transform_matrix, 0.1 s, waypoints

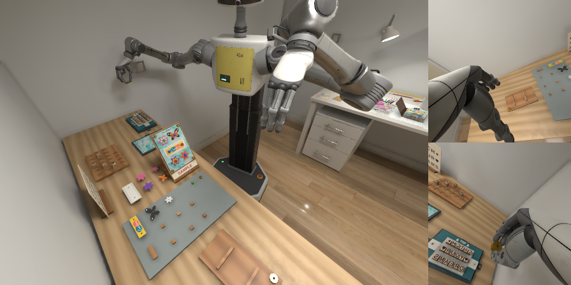R 303 -711 300, 0 0 -100, 94 -34 0, 18, tips 16 33 134, 26 67 135, 7 67 135, -11 47 60. L 593 355 474, 0 0 -100, -100 0 0, 104, tips 9 10 133, 25 -112 135, 7 -113 135, -11 -113 131. Base. Camera 1017 443 712, -65 -43 -63, -52 85 -4
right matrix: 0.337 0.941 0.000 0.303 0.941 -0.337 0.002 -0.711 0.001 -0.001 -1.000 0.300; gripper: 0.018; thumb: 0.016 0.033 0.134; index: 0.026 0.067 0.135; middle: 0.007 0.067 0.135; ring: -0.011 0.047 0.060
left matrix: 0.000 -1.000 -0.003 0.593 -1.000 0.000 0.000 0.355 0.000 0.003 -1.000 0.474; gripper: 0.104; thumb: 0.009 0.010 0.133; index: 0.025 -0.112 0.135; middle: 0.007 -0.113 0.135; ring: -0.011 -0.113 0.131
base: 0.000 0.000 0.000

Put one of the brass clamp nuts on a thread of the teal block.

right matrix: 0.337 0.942 0.006 0.306 0.942 -0.337 0.002 -0.724 0.004 0.005 -1.000 0.217; gripper: 0.004; thumb: 0.017 0.041 0.132; index: 0.025 0.062 0.134; middle: 0.007 0.063 0.134
left matrix: 0.000 -1.000 -0.002 0.593 -1.000 0.000 -0.001 0.355 0.001 0.002 -1.000 0.474
